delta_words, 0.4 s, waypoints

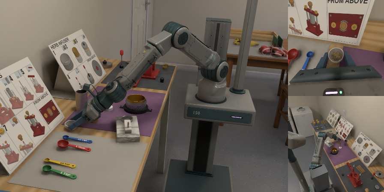R -267 629 1172, -78 62 -8, -11 0 99, 50. Base. Camera 651, 2 39 92, 100 -4 0

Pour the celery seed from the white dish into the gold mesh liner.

R right 21 up 44 away 1 cw 2 close 10 B500500500
